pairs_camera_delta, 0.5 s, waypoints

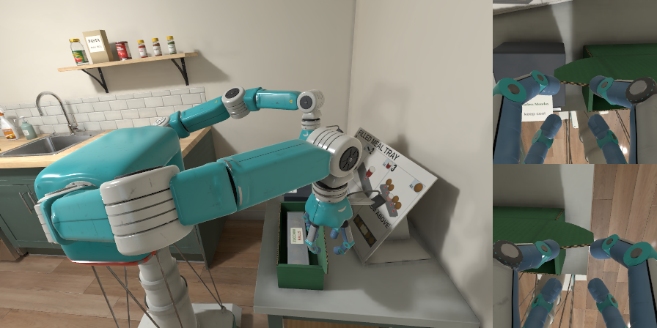R 166 162 511, 12 86 50, -79 39 -48, 40, tips 0 -27 123, 27 0 123, 0 27 123, -27 0 123. L 223 2 839, 9 94 32, 58 22 -79, 40, tips 0 26 123, 26 0 123, 0 -27 123, -27 0 123. Base. Camera 584, -11 -90 -42

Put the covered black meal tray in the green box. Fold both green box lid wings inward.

R: position x=+6 y=+20 z=+18 rotation rx=+0.0 ry=+0.0 rz=+0.0 grip=-9 thumb thumb_x=+0 thumb_y=+4 thumb_z=+0 index index_x=-5 index_y=+0 index_z=+0 middle middle_x=+0 middle_y=-5 middle_z=+0 ring ring_x=+5 ring_y=+0 ring_z=+0 | L: position x=+3 y=+27 z=+6 rotation rx=+0.0 ry=+0.0 rz=+0.1 grip=-11 thumb thumb_x=+0 thumb_y=-6 thumb_z=+0 index index_x=-5 index_y=+0 index_z=+0 middle middle_x=+0 middle_y=+5 middle_z=+0 ring ring_x=+4 ring_y=+0 ring_z=+0
